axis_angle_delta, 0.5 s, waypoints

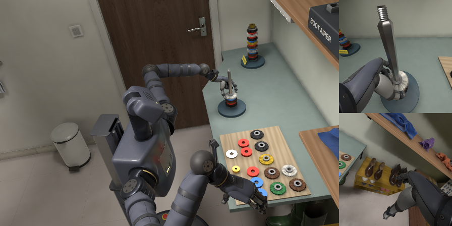R 460 -280 387, 0 0 -100, 100 0 0, 96, tips 15 -12 123, 21 106 124, 4 106 125, -13 107 122, -28 104 102. L 339 649 112, 31 -37 -88, -73 -68 3, 45, tips 16 -5 125, 15 -87 125, 6 -45 63, -10 -43 56, -22 -42 50. Camera 511 -873 1256, -28 73 -62, 96 21 -18

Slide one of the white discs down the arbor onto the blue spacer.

right position: 0.0 0.0 0.0
left position: 0.0 0.0 0.1; rotation: 0.22 0.90 0.37 0.1; gripper: 4.7; thumb: 0.0 0.2 0.0; index: 0.0 -0.2 0.0; middle: 0.0 0.0 0.0; ring: 0.0 0.0 0.0; little: 0.0 0.0 0.0
